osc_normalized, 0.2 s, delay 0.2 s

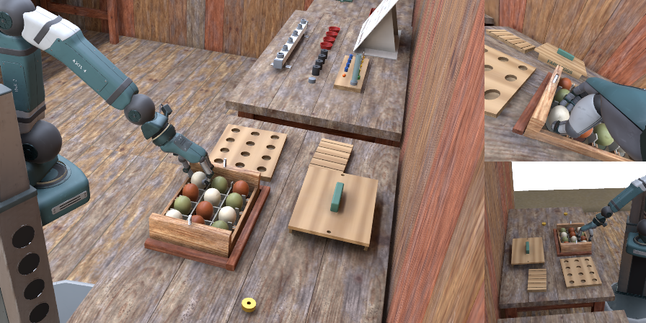R 281 -371 56, 27 -4 -96, 18 -98 9, 33, tips 15 22 124, 21 70 126, 4 70 125. Base. Camera -597 -1159 858, 68 50 -54, 62 -78 6

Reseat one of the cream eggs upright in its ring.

[0.001, -0.001, 0.009, 0.012, -0.027, -0.039, 0.63, 0.000, 0.000, 0.000, 0.000, 0.000, 0.000, 0.000, 0.000, 0.000, 0.000, 0.000, 0.000]
